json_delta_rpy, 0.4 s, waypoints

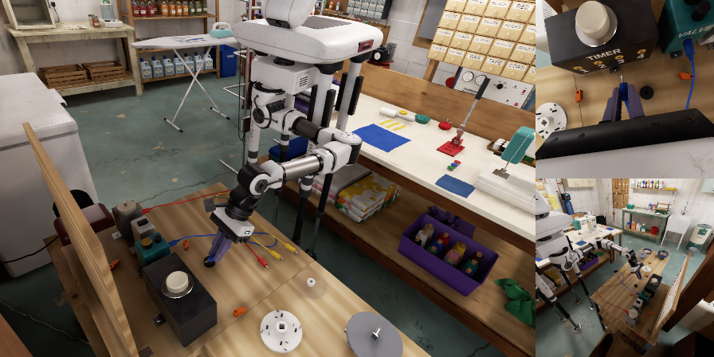R 770 252 86, 50 -9 -86, -18 -98 0, 13. Base. Camera 1139 639 710, -68 -46 -58, -61 79 9

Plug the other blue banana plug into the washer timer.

{"arm": {"position": {"x": 21.2, "y": -3.9, "z": -27.0}, "rotation": {"roll": 0.1, "pitch": -0.1, "yaw": 0.4}, "grip": 0.00}}
